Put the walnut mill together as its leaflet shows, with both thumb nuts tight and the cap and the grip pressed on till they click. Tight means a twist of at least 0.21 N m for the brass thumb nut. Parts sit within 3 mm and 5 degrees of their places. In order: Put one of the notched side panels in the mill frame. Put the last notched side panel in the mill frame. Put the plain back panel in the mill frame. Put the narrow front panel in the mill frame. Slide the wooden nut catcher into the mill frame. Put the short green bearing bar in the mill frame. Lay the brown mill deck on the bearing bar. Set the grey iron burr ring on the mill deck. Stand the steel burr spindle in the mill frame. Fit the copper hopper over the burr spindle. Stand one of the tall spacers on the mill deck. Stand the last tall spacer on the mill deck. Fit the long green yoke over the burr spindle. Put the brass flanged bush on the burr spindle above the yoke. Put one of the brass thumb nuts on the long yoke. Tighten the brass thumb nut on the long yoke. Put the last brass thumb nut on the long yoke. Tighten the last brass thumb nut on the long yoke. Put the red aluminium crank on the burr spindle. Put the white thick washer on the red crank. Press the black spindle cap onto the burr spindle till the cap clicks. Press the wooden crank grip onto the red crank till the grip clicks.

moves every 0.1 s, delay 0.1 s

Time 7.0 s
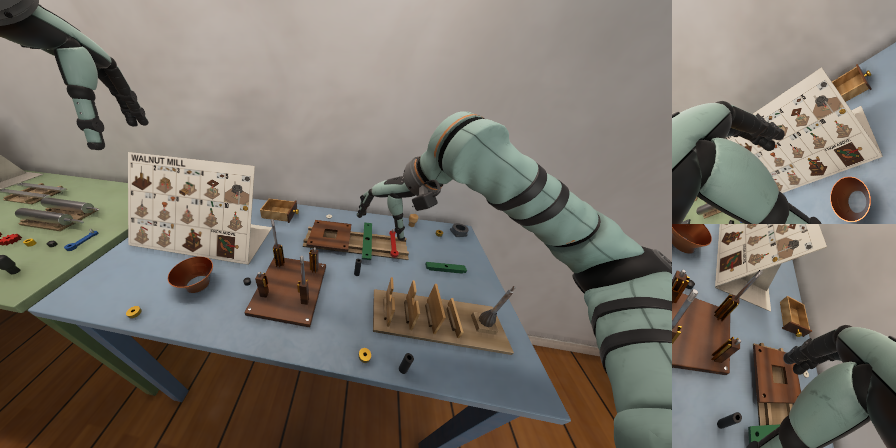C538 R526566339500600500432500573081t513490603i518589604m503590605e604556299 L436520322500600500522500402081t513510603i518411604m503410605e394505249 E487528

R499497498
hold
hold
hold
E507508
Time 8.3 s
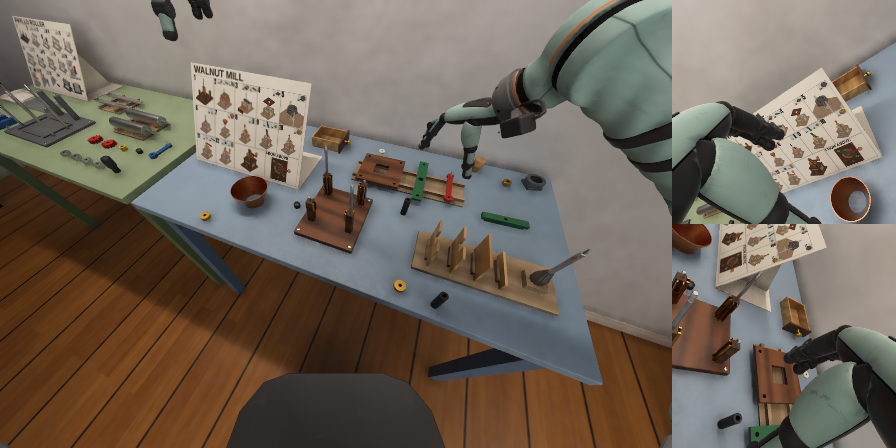C553 R550560334500600500449500586081t513490603i518589604m503590605e617550279 L458514337500600500500500400081t513510603i518411604m503410605e401500275 E500543

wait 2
R488494495500496500500
R475489490500492500500
R465485487501490500500
R458482485501488500500
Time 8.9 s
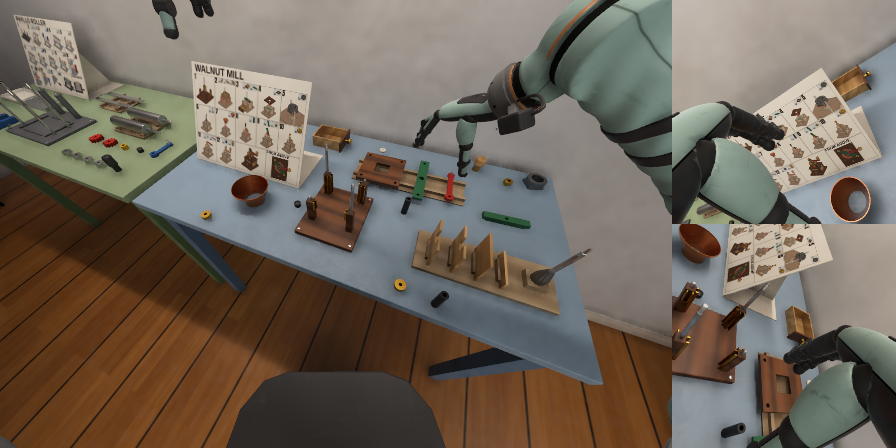C553 R547559332500600500446500584081t513490603i518589604m503590605e615549281 L458514337500600500500500400081t513510603i518411604m503410605e401500275 E500543

R455481484500486500500e471492525
R456482485500486501500
R463484487500488501500
R472487489500491501500
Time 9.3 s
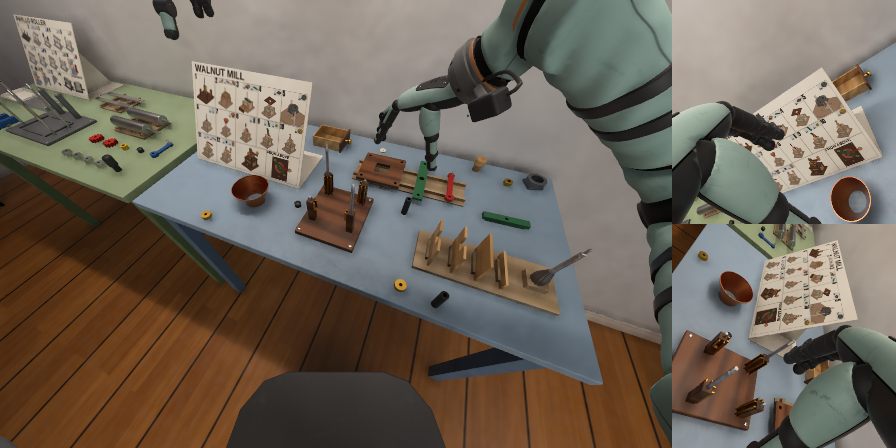C553 R526551326500600500429500570081t513490603i518589604m503590605e604544291 L458514338500600500500500400081t513510603i518411604m503410605e402500275 E500543

R485492493500495501500
R496497497
hold
R501499499
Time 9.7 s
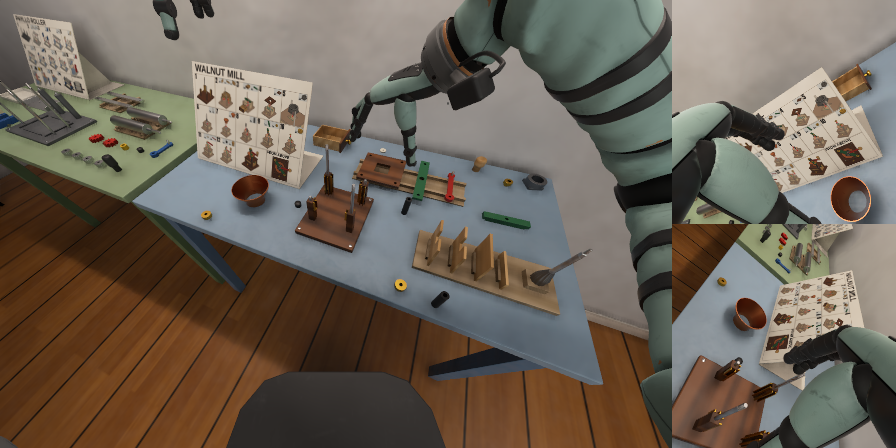C553 R518548323500600500423500564081t513490603i518589604m503590605e598541295 L458514337500600500500500400081t513510603i518411604m503410605e402500275 E500543

hold
hold
B501496498
B504486493
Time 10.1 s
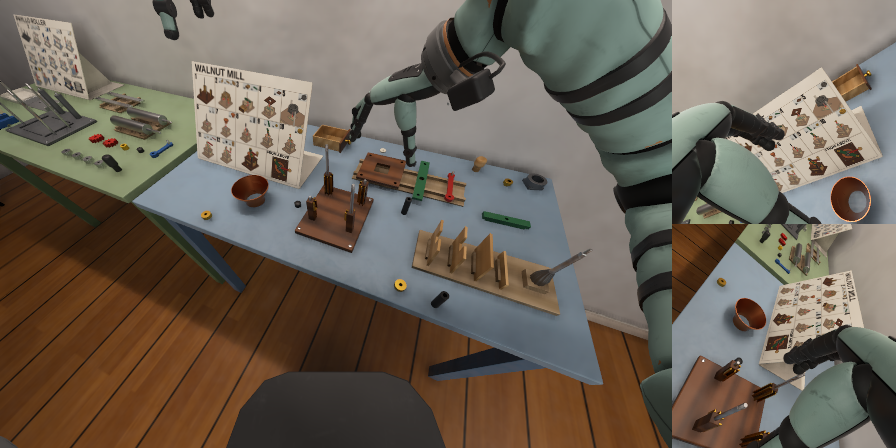C553 R518548323500600500423499564081t513490603i518589604m503590605e598542295 L458514337500600500500500400081t513510603i518411604m503410605e401500275 E500543

B508472487
B511459481
B513451477
B514446475
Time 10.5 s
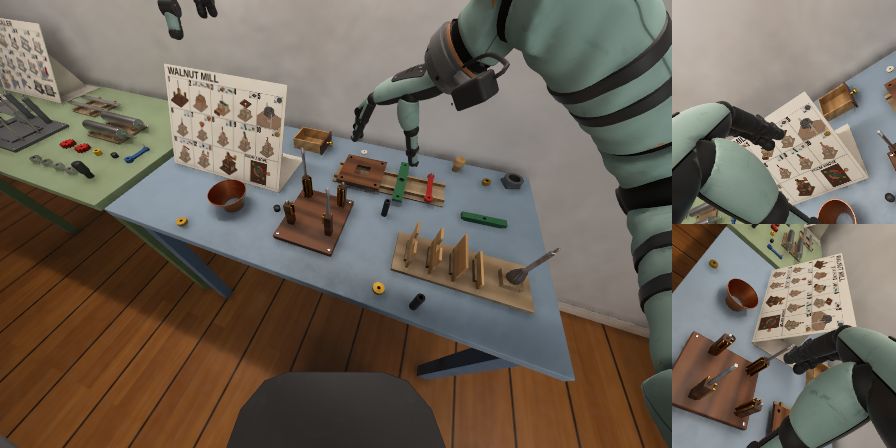C553 R520548323500600500423500564081t513490603i518589604m503590605e602542295 L460514338501600500500500400081t513510603i518411604m503410605e405499276 E500543

B514447475
B512453478
B510463482
B506476488
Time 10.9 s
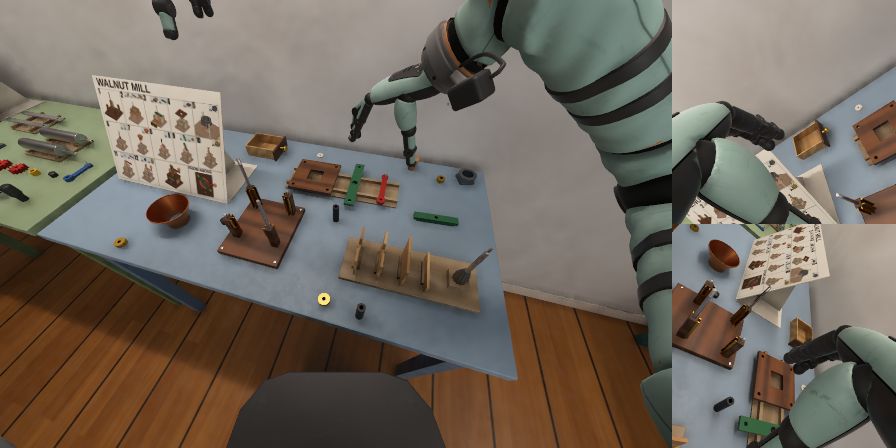C553 R518548323499600500423499564081t513490603i518589604m503590605e594541294 L458514337500600500500500400081t513510603i518411604m503410605e397499273 E500543

hold
hold
hold
hold
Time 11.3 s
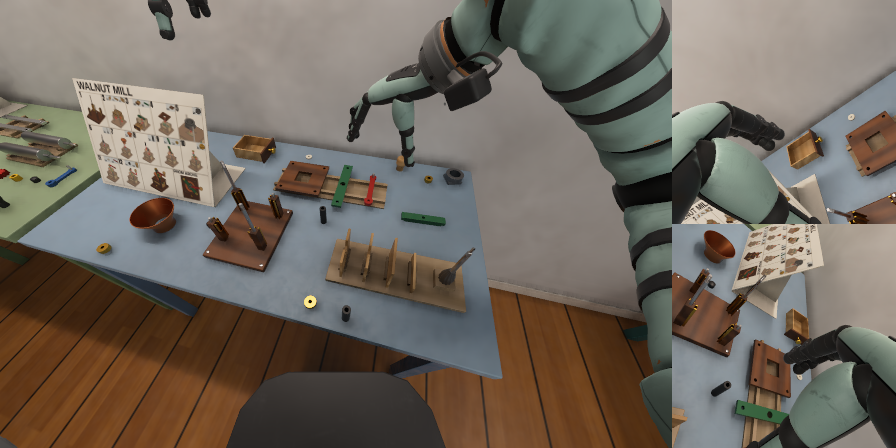C553 R518548323499600500423499564081t513490603i518589604m503590605e597541295 L457514337500600500500500400081t513510603i518411604m503410605e399500274 E500543

hold
hold
hold
hold
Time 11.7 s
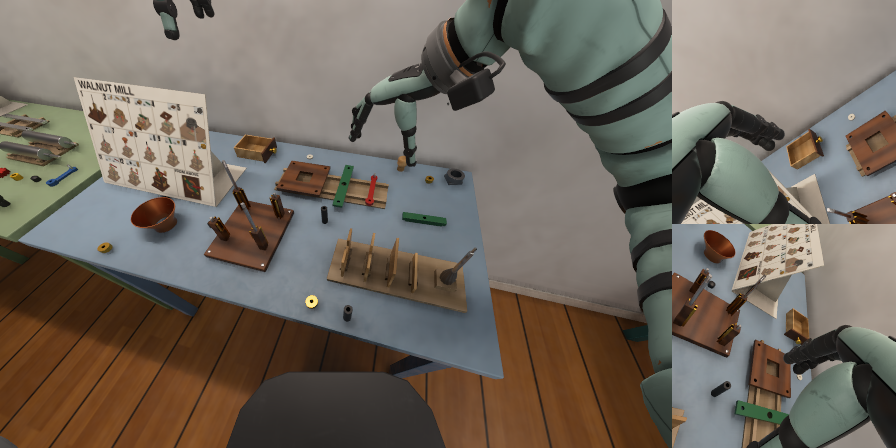C553 R518548323499600500423499564081t513490603i518589604m503590605e598542295 L458514338500600500500500400081t513510603i518411604m503410605e401500275 E500543

hold
hold
L509515494500510500500t500497501i500503501m500503500
L519531490500519500500t500492501i500509501m500509500
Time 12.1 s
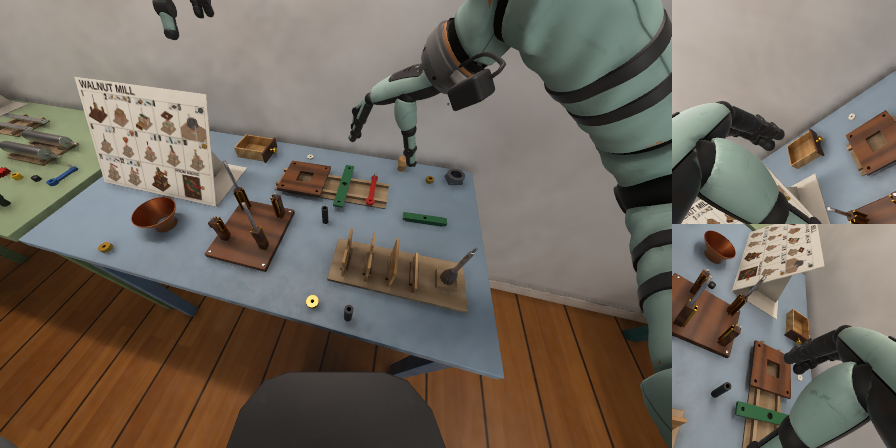C553 R519548323500600500423499564081t513490603i518589604m503590605e599542295 L458514337500600500500500400081t513510603i518411604m503410605e402500275 E500543

L523539488500524500500t500488501i500511501m500512500
L525543487500527500500t500488500i500512500m500512500
L525544486500527500500t500489500i500511500m500512500
L525544486500527499500t500489500i500511500m500512500
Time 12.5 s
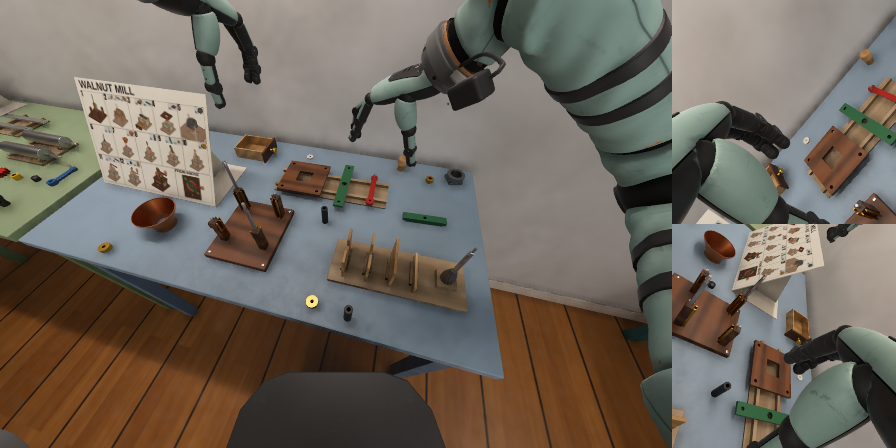C553 R518548323499600500423499564081t513490603i518589604m503590605e598542295 L468531333499600500466500406065t513499605i518422606m503422605e397509278 E500543

L526544486499528499500t500487500i500512500m500512500
L526544486499528499500t500488500i500511500m500512500
L526545486500528499500t500489500i500511500m500511500
L526545486500528500500t500492500i500506500m500505500
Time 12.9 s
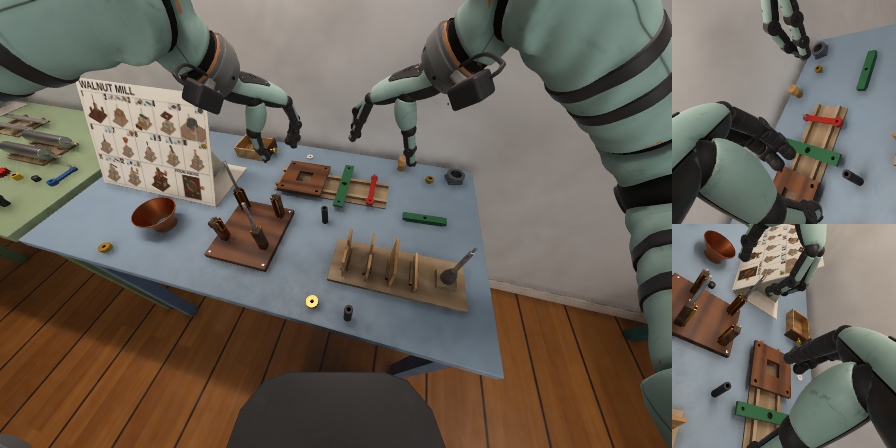C553 R518548323499600500423499564081t513490603i518589604m503590605e598542295 L480553327500600500427500431034t513485605i518438606m503437605e395522284 E500543

L526544486500527500500t500497500i500504500m500504500
L526544486500527500500t500501500m500501500
L526544486500527499500t500497499i500504499m500503499
L525544486500527499500t500498500i500501500m500501500
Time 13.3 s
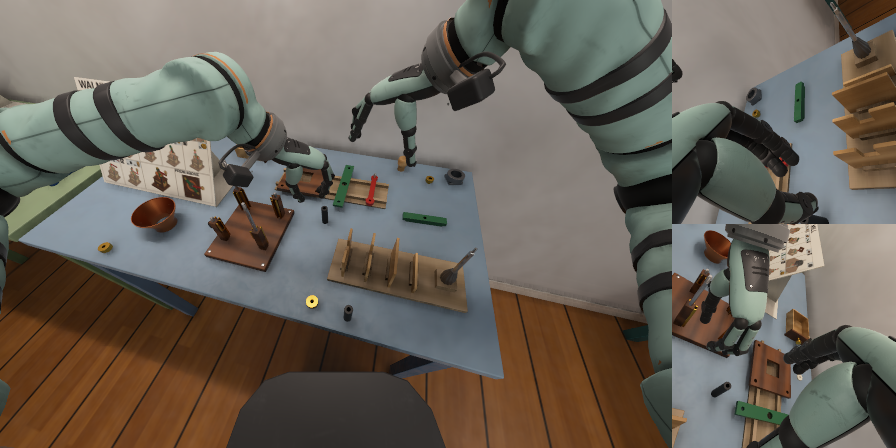C553 R518548323500600500423499564081t513490603i518589604m503590605e598542295 L492574321500600500405500467025t513480605i518443606m503442605e400538291 E500543

L525544486500527500500t500496499i500502499
L525543486500527500500t500493499i500504499m500502500
L523540487500525500500t499500500i500499500m500500501
L520534489500521500500t500502501m500499500
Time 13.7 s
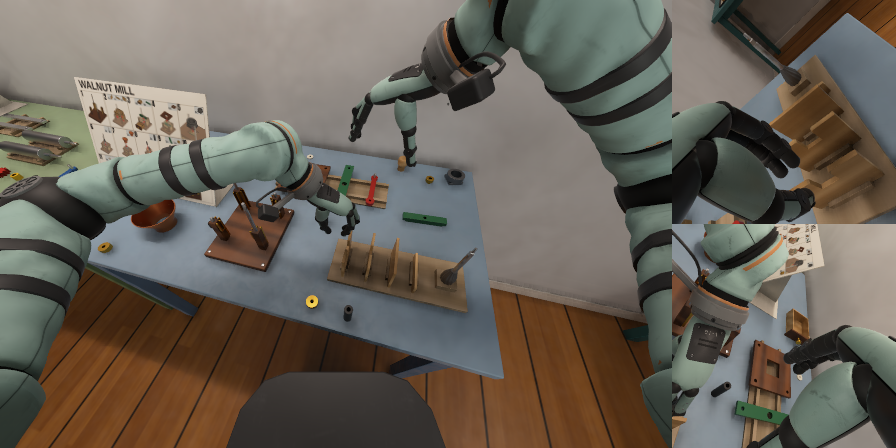C553 R518548323500600500423499564081t513490603i518589604m503590605e598541295 L503594315500600499400500508017t513475604i518446605m503444605e410555297 E500543

L512520492500513500500m500499500
hold
hold
hold
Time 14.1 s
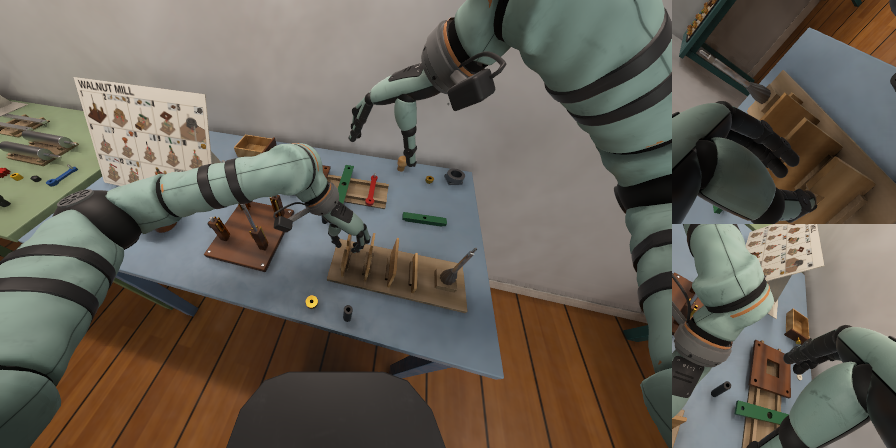C553 R518548323499600500423499564081t513490603i518589604m503590605e598541295 L507601313500600499403500524022t513478605i518444605m503443605e417562298 E500543

hold
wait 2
L500497499
hold
hold
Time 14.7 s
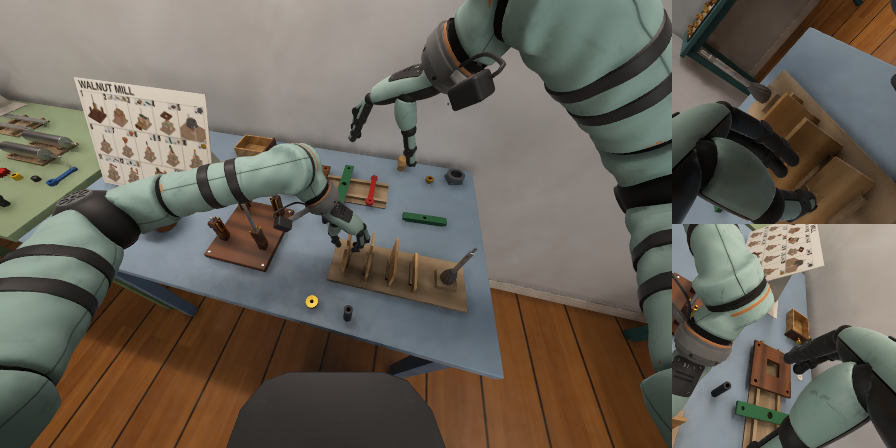C553 R518548323499600500423499564081t513490603i518589604m503590605e598542295 L507601313500600499403500524022t513478605i518444605m503443605e417562298 E500543

hold
L499508499
L499517500
L499521500
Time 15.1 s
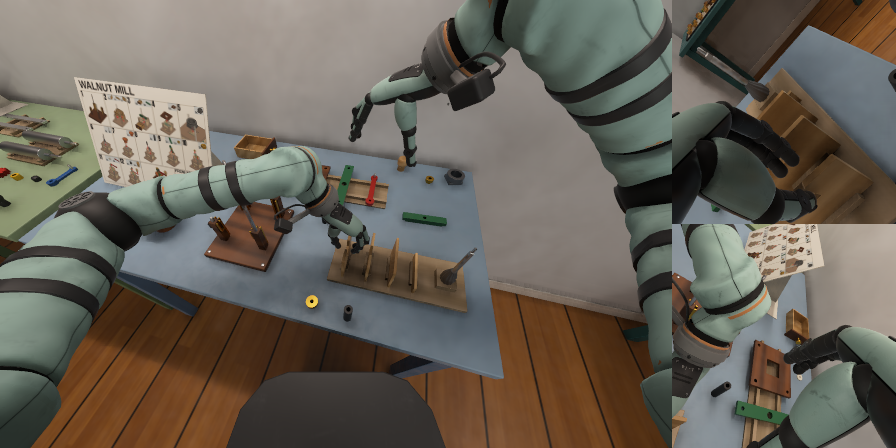C553 R518548323499600500423499564081t513490603i518589604m503590605e598542295 L507604313500600499403500524022t513478605i518444605m503443605e416563298 E500543

L500522499
L500521498
L499518498
L500509499
